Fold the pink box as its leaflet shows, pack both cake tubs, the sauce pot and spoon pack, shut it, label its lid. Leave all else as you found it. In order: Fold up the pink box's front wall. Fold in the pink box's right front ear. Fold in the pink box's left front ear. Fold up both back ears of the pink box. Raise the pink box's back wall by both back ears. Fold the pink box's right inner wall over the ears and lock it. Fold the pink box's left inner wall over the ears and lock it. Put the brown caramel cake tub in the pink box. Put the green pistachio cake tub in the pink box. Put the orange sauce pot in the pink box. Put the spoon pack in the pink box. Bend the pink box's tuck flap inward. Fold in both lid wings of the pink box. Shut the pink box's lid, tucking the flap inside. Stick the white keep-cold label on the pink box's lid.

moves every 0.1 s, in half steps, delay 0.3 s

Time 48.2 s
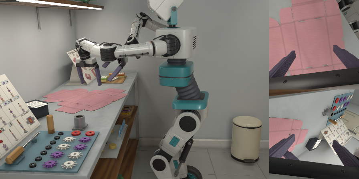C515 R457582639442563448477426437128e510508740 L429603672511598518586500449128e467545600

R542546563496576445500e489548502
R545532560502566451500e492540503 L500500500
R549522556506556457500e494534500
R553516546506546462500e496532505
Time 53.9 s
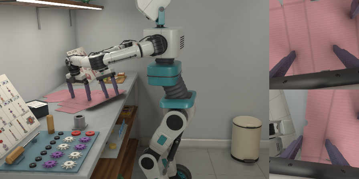C515 R462625675531593482419536546076e485555747 L410628676510598518587500450128e451557606

R501508503510500519500
R502508501512500520500e498478510
R504508500512500520500e497478503
R505508498512500520496e496478499
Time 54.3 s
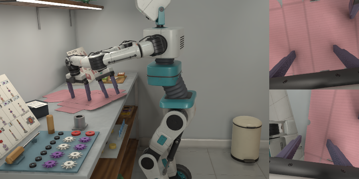C515 R462624675532593481419537546086e485555747 L410628676510598518587500450128e451557606

R504508495512500520500
R503506497512500520500
R501506498512500520500
R498506499508500514500
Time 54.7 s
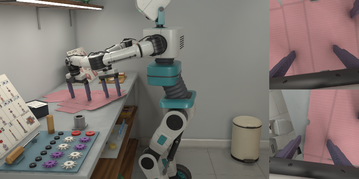C515 R463626674517598490415519548087e485550748 L410628676510598518587500450128e451557606

R497504501502500505500
hold
hold
hold
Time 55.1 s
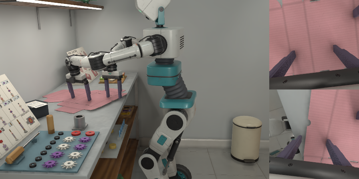C515 R464627674503600498413503549083e484547746 L410628676510598518587500450128e451557606

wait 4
R496504500
hold
hold
R498504499507500509500
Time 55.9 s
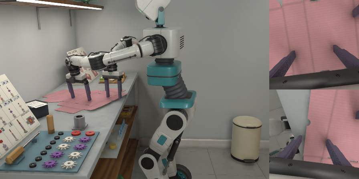C515 R464627674502600498413503549083e484547746 L410628676510598518587500450128e451557606

R497506501512500520500
R490500505514500525500
R482494508514500525500
R484494509511500517500
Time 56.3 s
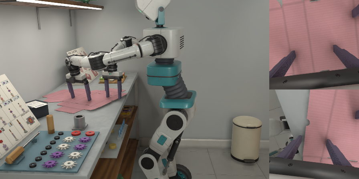C515 R464628674499600500413499549083e484546745 L410628676510598518587500450128e451557606

R487494506507500509500
R486484508
R484472509
R479466511
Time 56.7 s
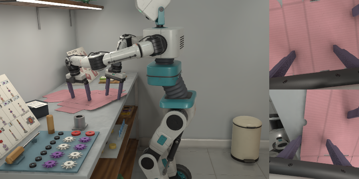C515 R462627675482598510415480548083e483542741 L410628676510598518587500450128e451557606

R473466513
R466466517
R460468519499502502476
R462478520499502502500e502482511
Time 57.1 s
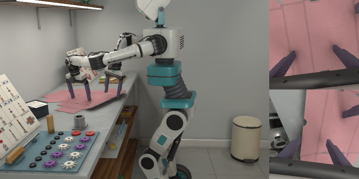C515 R460621676481598511415478548084e483539742 L410628676510598518587500451128e451557606

R465488519499502502460
R470494516498502499460
R470498516499502497465
R465508519499500497500
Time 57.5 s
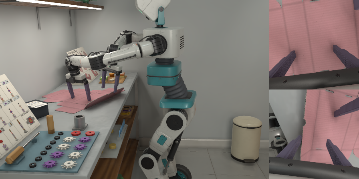C515 R455615679482598510415480548084e484536744 L410628676510598518587500451128e451557606

R459516523499500497500
R460524525
R466524521500502500513
R489504506501500498500
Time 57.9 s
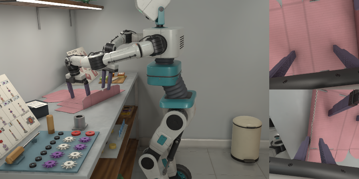C515 R449614682484598509414482548033e484536746 L410628676510598518587500451128e451557606

R513484494500500496540
R525478484496500494540
R533488487493500491540
R549512513485500490540e512508556
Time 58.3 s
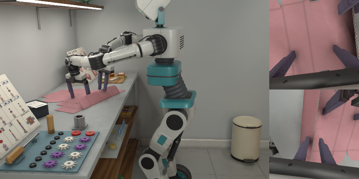C515 R444616685486599508414484549032e484538747 L410628676510598518587500451128e451557606

R562530544478500489540
R561534564476500495521
R550532575478500500512
R541528582483500504500
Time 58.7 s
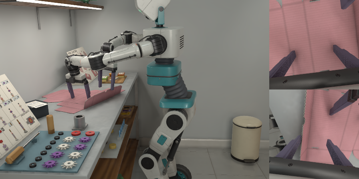C515 R453614684491600502413492549097e485538753 L410628676510598518587500451128e451557606

R536524578487498506500
R520516548492498503500
R504506517
hold
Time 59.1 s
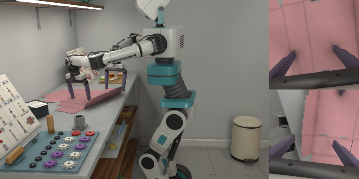C515 R465621700491599486413499550128e498544779 L410628676510598518587500451128e451557606

hold
hold
hold
R465504519
